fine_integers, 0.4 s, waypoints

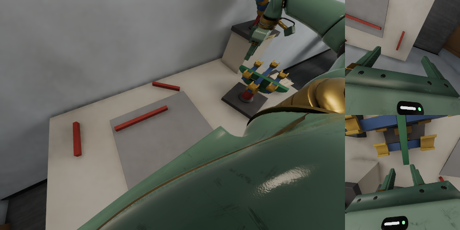R 353 -660 243, 0 -4 -100, -24 97 -4, 40. L 471 249 440, 0 0 -100, 0 100 0, 110. Base. Head -34 59. Camera 117 -39 573, 43 -29 -85, -57 -82 0
35322,-65983,24340,3768,-31171,602,4025,47053,24932,43974,36,-31385,3,11000,0,0,0,-6006,10240

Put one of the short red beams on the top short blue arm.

44362,-53417,18595,6396,-30823,1338,4025,47054,24929,43979,36,-31388,12,11000,-4,-2,0,-6004,10237
